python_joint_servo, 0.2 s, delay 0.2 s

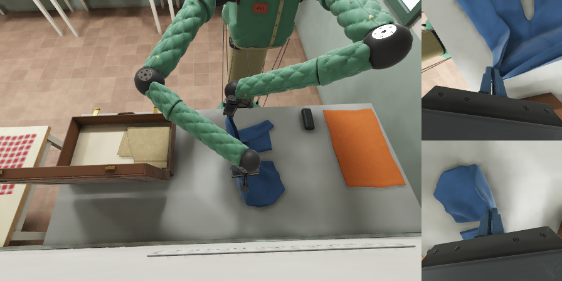R joints 76 35 -90 88 79 -81 49, 850 -152 996, -1 0 -100, 9 -100 0, 5. L joints 102 1 -124 113 88 -55 169, 521 -178 995, 0 1 -100, 86 -51 -1, 5. Torso joints 857. Base. Camera 1096 -283 1894, -44 -1 -90, 2 100 -2
right.servo_j([1.331, 0.618, -1.579, 1.544, 1.372, -1.418, 0.857])
right.gripper.move(0.005)
left.servo_j([1.779, 0.016, -2.159, 1.970, 1.537, -0.963, 2.942])
left.gripper.move(0.005)
torso.move(0.857)
base.move(0.000, 0.000, 0.000)

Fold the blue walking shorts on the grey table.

right.servo_j([1.289, 0.663, -1.594, 1.510, 1.348, -1.359, 0.787])
right.gripper.move(0.000)
left.servo_j([1.708, -0.078, -2.177, 1.847, 1.531, -0.947, 2.904])
left.gripper.move(0.000)
torso.move(0.856)
